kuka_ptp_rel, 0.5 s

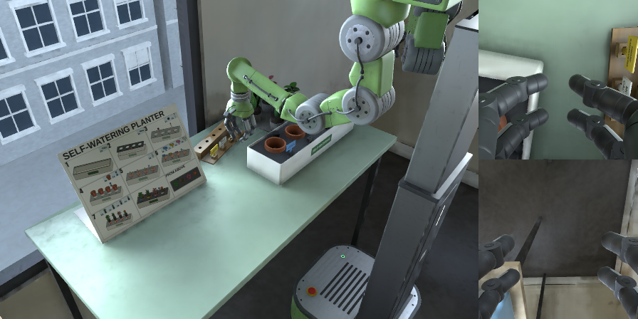R joints 65 -18 82 51 115 154 49, 249 -569 1057, -1 -1 -100, 100 0 -1, 77, tips 18 -46 147, 18 47 147, -18 47 147, -18 -47 147. L joints 0 -9 53 60 132 132 -39, 497 195 938, -1 -1 -100, 99 16 -1, 18, tips 19 17 146, 18 -17 147, -18 -17 146, -18 17 146. Torso joints 827. Base. Camera -309 1069 1744, 54 -58 -61, -73 -68 0

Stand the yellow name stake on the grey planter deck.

R: PTP_REL {A1 0.15, A2 -0.10, A3 0.08, A4 0.03, A5 0.05, A6 0.01, A7 -0.13}
R: GRIP(77.0)
L: PTP_REL {A1 4.06, A2 24.69, A3 -18.73, A4 -15.75, A5 9.02, A6 -16.03, A7 9.64}
L: GRIP(17.9)
